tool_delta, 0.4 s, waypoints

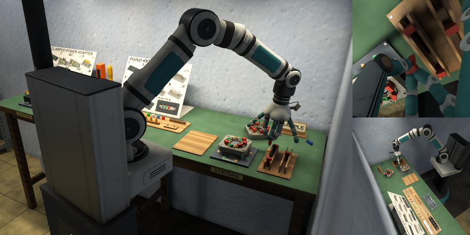R 377 542 1056, -10 99 6, -48 1 -88, 8, tips 0 -13 146, 95 -31 143, 6 10 145, -6 10 146, -98 -32 141. Base. Camera 644, 0 40 92, 100 0 0

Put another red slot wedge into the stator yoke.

R404497481501500502492t500519487i497501501m492487491r510485488l502501501 B500500500
